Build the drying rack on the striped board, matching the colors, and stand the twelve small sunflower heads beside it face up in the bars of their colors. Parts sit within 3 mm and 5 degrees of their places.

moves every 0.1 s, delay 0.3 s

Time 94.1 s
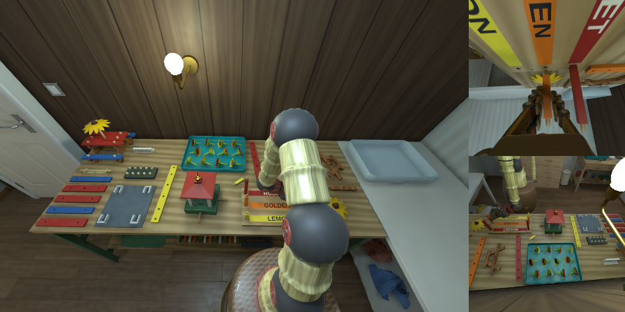C549 R593709361587550500501500600017e534573333

R501503498
R500503498
R500503499
R500503499
R500503499
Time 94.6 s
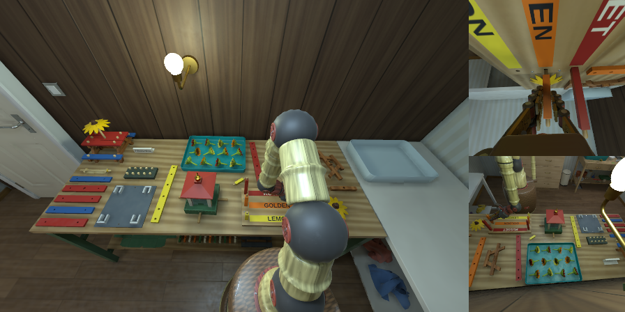C549 R593711361587550499501500600017e535575335

R500504499
R500504499499500500500
R500503499
R500503499
R499502499
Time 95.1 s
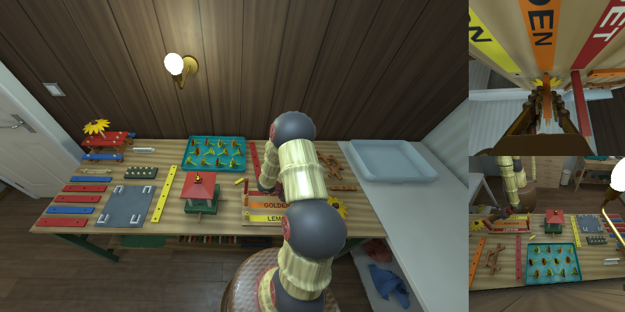C549 R594714361587550499501501600017e535577336

hold
hold
R500499499500500500500
hold
hold
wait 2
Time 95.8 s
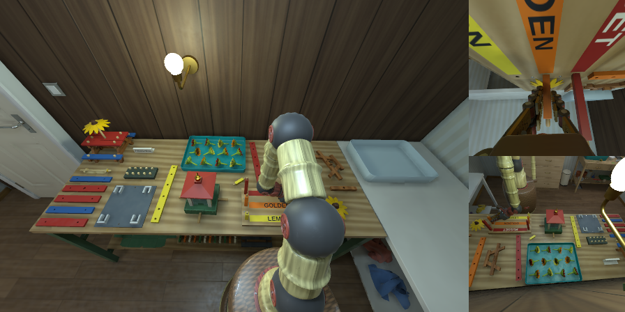C549 R594715361587549499501500600017e535579337

hold
hold
hold
hold
R500498499500500500515
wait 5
R496496499
R489491500501500501500
